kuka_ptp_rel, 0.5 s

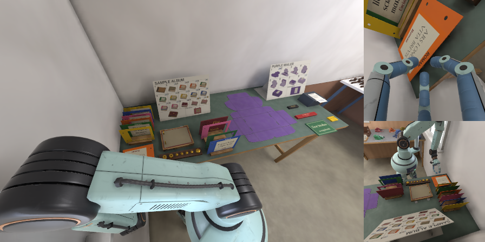R joints -56 46 135 -102 63 4, 347 184 59, 77 -34 -54, -50 22 -84, 24, tips 0 -20 147, 17 10 146, -17 10 146. Torso joints 302. Base. Head -43 50. Camera 27 157 731, 47 -45 -76, -69 -73 0

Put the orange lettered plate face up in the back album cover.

PTP_REL {A1 4.47, A2 -7.21, A3 1.50, A4 -0.82, A5 -7.97, A6 18.24}
GRIP(98.1)
SET_thumb({thumb_x 0.0, thumb_y -42.4, thumb_z -0.2})
SET_index({index_x 35.4, index_y 20.3, index_z 0.5})
SET_middle({middle_x -36.6, middle_y 20.8, middle_z 0.2})
